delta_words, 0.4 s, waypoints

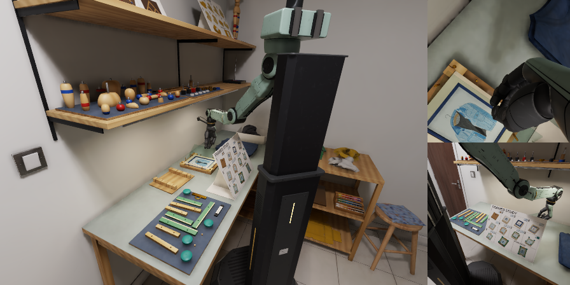R -45 611 1431, -25 76 -61, 31 65 69, 0, tips 20 58 145, 30 75 149, 8 76 148, -13 49 74. Base. Camera 741, 1 38 93, 100 -3 0

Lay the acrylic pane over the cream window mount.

R left 5 up 1 near 11 open 2t500498501i500502500m500502500r500500501 B500500500
